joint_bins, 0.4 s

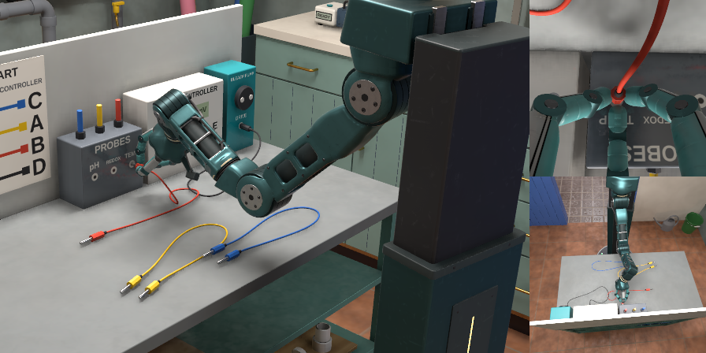R joints -16 36 87 -36 -98 -56, 686 103 83, 72 17 -68, 13 92 37, 11, tips 0 -15 152, 14 8 152, -9 5 150. Torso joints 619. Base. Camera -918 1075 849, 71 -59 -39, -62 -78 4

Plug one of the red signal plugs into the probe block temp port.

128 129 125 128 129 129 0 128 130 127 126 126 126 130 127 127 128 128 128 128
